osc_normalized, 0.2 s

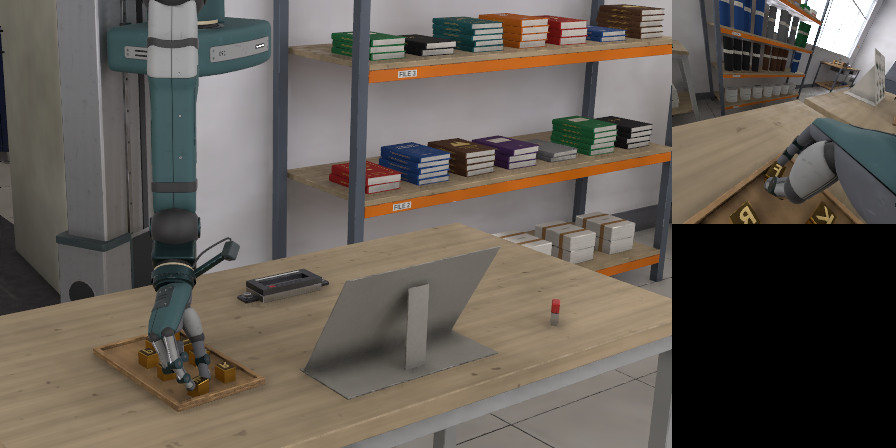R 385 -483 31, 46 -1 -89, 0 -100 1, 11, tips 16 27 125, 15 64 125, 7 43 69. Base. Camera 1153 -1647 676, -41 87 -29, 90 43 2

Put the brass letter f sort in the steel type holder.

[0.007, 0.000, 0.002, -0.032, 0.276, 0.299, 1.00, 0.000, 0.000, 0.000, 0.000, 0.000, 0.000, 0.000, 0.004, -0.008, 0.000, 0.000, 0.000]
